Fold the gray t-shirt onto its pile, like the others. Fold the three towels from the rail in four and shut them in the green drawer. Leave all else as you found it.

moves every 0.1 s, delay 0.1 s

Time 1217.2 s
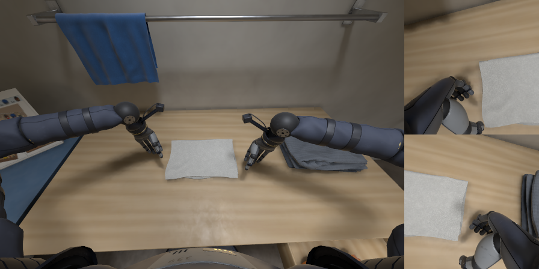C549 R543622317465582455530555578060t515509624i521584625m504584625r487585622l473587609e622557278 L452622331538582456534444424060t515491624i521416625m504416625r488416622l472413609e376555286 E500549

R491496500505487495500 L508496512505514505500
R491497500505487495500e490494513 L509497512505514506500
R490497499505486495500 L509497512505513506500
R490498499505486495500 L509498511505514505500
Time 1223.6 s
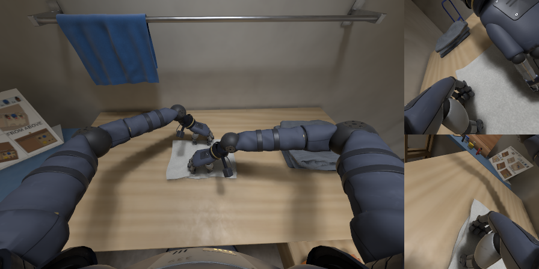C549 R496643318500600500400500501050t515513625i521579626m504577626r487577622l473578609e594569304 L498643359501600500400501501050t515487624i521422625m504422625r488424622l472421609e417578310 E500549

Ri500494500m500494500r500495500l500495500 Li500505500m500505500r500506500l500504500
Rt500505500i500494500m500494500r500495500 Lt500495500i500505500r500506500l500504500
Rt501505500i500494500m500494500r500495500l500495500 Lt500495500i500505500m500505500r500506500l500504500
Rt501506500i500494500m500494500r500495500l500495500 Li500505500m500505500r500506500l500504500
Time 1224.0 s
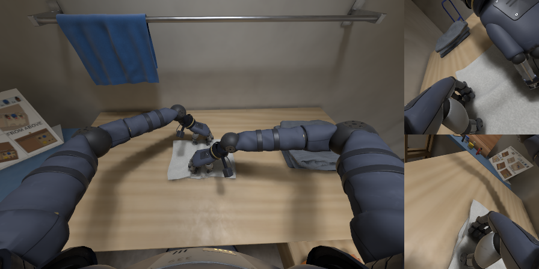C549 R496643318500600500400500501042t514516625i521573626m504572626r488571622l473573609e594569304 L498643359501600500400501501043t514484624i521427625m504426625r488431622l472425609e417578310 E500549

Rt501506500i500494500m500494500r500495500l500495500 Lt501495500i500505500r500506500l500505500
R502505500t500506500i500493500m500494500r500495500l500495500 Lt501495500i500505500m500504500r500506500l500505500
Rt500507500i500493500m500494500r500495500l500495500 Lt501494500i500505500m500504500r500506499l500505500
R502504500t500507500i500493500m500494500r500495500l500495500 Lt500494500i500506500m500504500r500506499l500505500
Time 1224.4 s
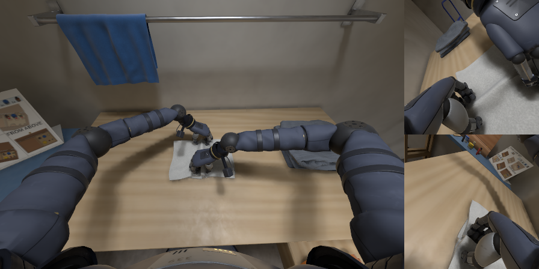C549 R496643318500600500400500501031t515520625i521567626m504566626r488565622l472567609e594569304 L498643359501600500400501501035t515481624i521431626m504431625r488438622l472431609e417578310 E500549

Rt500507499i500493499m500494499r500495500l500495500 Lt500494500i500506500m500504500r500506500l500506500
Rt501508499i500492499m500494499r500495500l500495500 Lt500494500i500506500m500504501r500505500l500506500
Rt501508499i500492499m500494499r500495500l500495500 Lt500493500i500507500m500504501r500505500l500506500
Rm500495500r500495500l500495500 Lt500493499i500507499m500505500r500506500l500506500
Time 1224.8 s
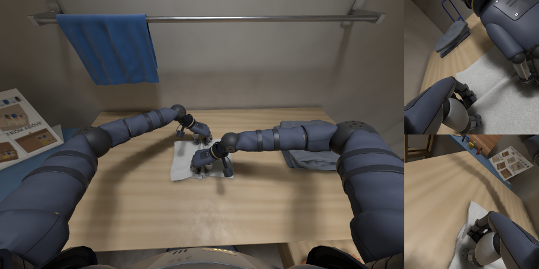C549 R496643318500600500400500501020t514525625i521560626m504559625r488559622l472561609e594569304 L498643359501600500400501501026t515477625i521436626m504436625r488445622l472438609e417578310 E500549

Rt501502500i500493500m500495500r500495500l500494500 Lt500492499i500508499m500506499r500505500l500506500
Ri500493500m500495500r500494500l500494500 Lt500492499i500508499m500506499r500506500l501506500
Ri500492499m500494499r500494500l500494500 Lm500505500l501506500
Ri500491497m500494499r500494500l501494500 Lt500498500i500502499m500505500l500506500
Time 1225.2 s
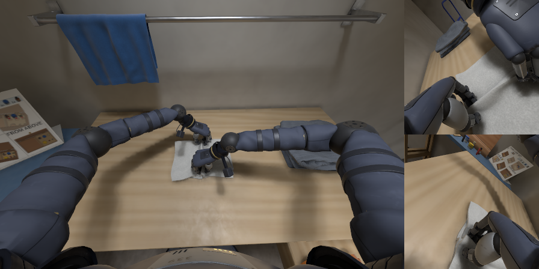C549 R496642318500600500400500501015t515525625i521555627m504555626r487552622l472554609e594568304 L498643359501600500400501501017t515473625i521442626m504441625r487450622l472445610e417578310 E500549

Ri500494498m500494499 Lm500505500
Ri500497499m500494500 L498505500m500506499
Rt501511498i500496499m501498499 Lt501490498i499505499m500502499r500497499l501498500
Rt502524494i499489496m501495497 Lt502478494i499511497m500505497
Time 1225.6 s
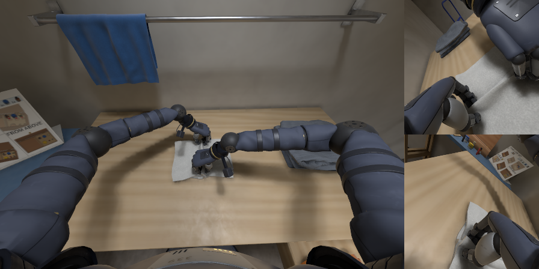C549 R496642318500600500400500501012t514524625i521552626m503550626r487548622l473549609e594569304 L498643358501600500400501501016t515474625i521442626m504443626r487452622l472450610e417578310 E500549

R501505500t504536488i498482493m501492495 Lt504467488i499517494m500508496r500498500
R501505500t504539485i498480491m501490495 Lt504465485i499518492m500510495
Lt504468486i499517492r500501500l500501500
R501504500t504538484i497481491m501489495 Li498517492m501510496
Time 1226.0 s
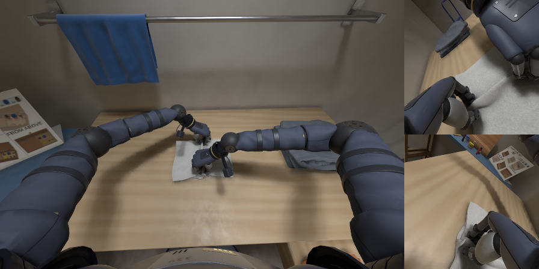C549 R496643318500600501400500501007t515528625i522549625m504551625r487548622l473549609e594569304 L498643358501600500400501501006t515466624i522445625m504444625r487449622l473448610e417578310 E500549

Lr500502500
L499505500t503469486i497518492m501510496
Rm500488494 L499505501l500501500
Rt505538484
Lm501510496
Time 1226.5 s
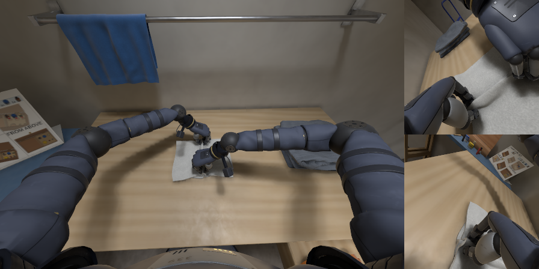C549 R496643318500600501400500501006t514528625i520548625m505550626r487548622l473549609e594568304 L498643358501600500400501501006t514466624i518445625m504445625r487451622l473449610e417578310 E500549

Ri498481491 Lt505468486i502519492r500502500
hold
R501504500
Rt505539484 Lm500510495l500501500
Rm502488494 Li503519492
hold
Lm501511495
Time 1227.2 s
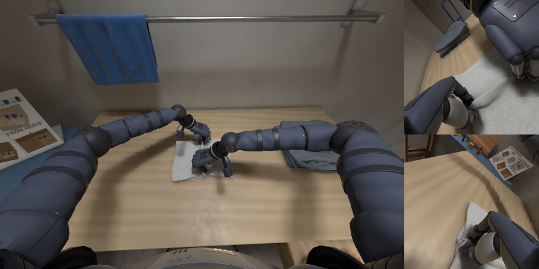C549 R496643318500600501400500501005t515528625i521548625m503550626r487548623l473549609e594568304 L498643358501600500400501502005t514466624i517445625m504446625r487452622l473450610e417578310 E500549

Rt504539484 Lt504467485
hold
hold
Li500520491
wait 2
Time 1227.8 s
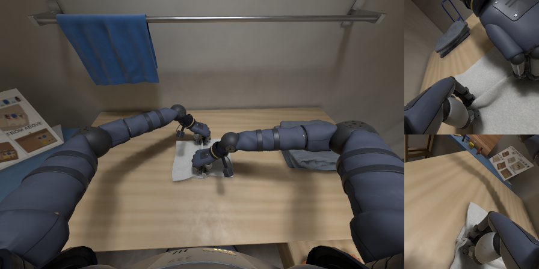C549 R496642318500600501400500501005t515529625i521548625m502550626r487548623l473549609e594568304 L498643358501600501400501501005t516466624i522446626m504446625r487452622l473451610e417578310 E500549

Li496519492
hold
hold
Li497519491m501511495
Lt503466485i497520491
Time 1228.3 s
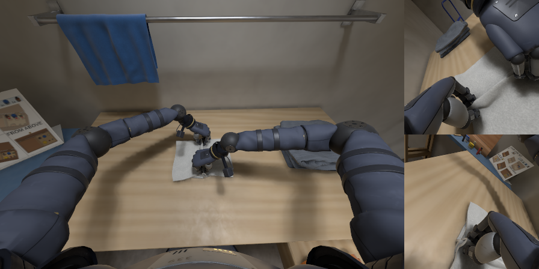C549 R496642318500600501400500501005t515529625i521548625m502550626r487548623l473549609e594568304 L498643358501600500400501501005t516466624i522447626m503446625r487452622l473451610e417578310 E500549

hold
L498504501
R501499500 L498500500
R501494500 L499495500t502465484
R500490501t504539484 L499490500
R500487500 L499487500
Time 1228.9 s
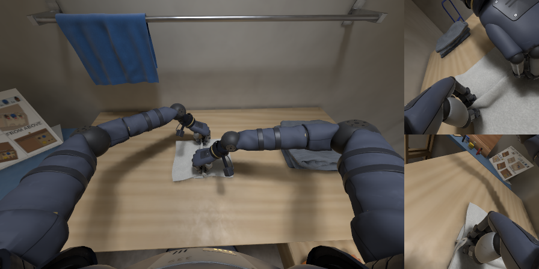C549 R497641317500600500400500501005t515529625i521548625m501550626r487548623l473549609e594568303 L497641358501600500400501501005t517466625i523447626m503446626r487452622l473451610e416577309 E500549

R500485499 L500485500
R500484499 L501484500m502511495
R500483500 L501483500
R500483500t504539483 L500482501
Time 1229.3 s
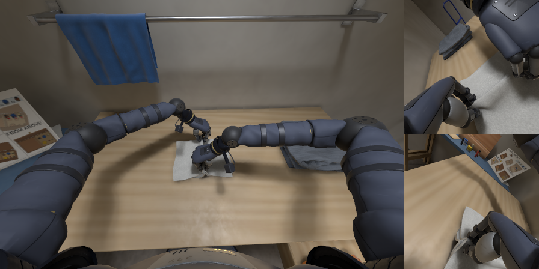C549 R497634318500600500400500501005t515530625i521549625m501550626r487549623l473549609e595565304 L497634358501600500400501501005t517466625i523447626m504446626r487452622l473451610e415575310 E500549

R500482500 L500481500
R500480500 L500481500
R500480499 L500480500e497486502
R500480500e503486500 L500480500
